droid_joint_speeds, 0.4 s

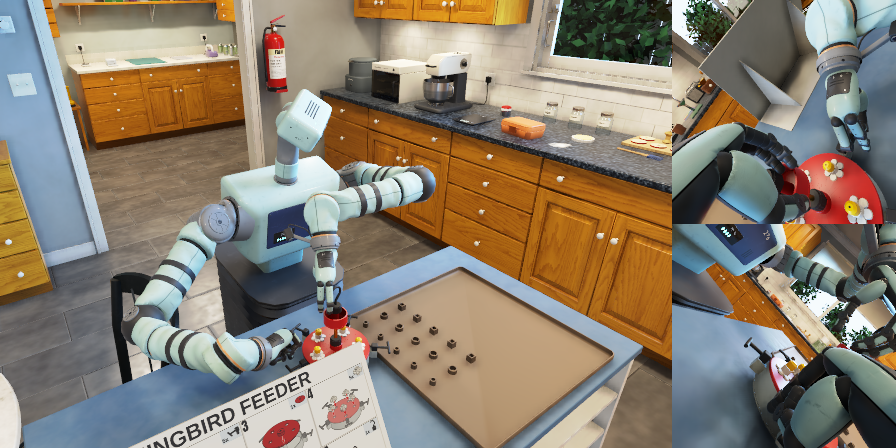R joints 48 61 -20 91 -86 106 74, 479 -225 41, -11 41 -91, -22 88 42, 0, tips 17 37 67, 15 38 104, 5 37 63. L joints 120 27 -74 96 99 -92 102, 482 -138 150, 1 -1 -100, -90 43 -1, 30, tips 13 -20 104, 22 -59 105, 5 -66 105. Torso joints 154. Base. Camera 1172 -575 752, -74 50 -45, 57 82 -1

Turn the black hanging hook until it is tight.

[-0.01, 0.00, 0.01, 0.01, 0.00, 0.00, 0.00, 1.00, 0.000, 0.000, 0.000, 0.000, 0.000, 0.000, 0.000, 0.000, 0.000, 0.02, -0.01, -0.01, 0.00, 0.01, -0.01, 0.03, 0.45, 0.000, 0.000, 0.000, -0.003, -0.001, 0.000, 0.001, -0.004, -0.002, 0.000, 0.000, 0.000, 0.000]
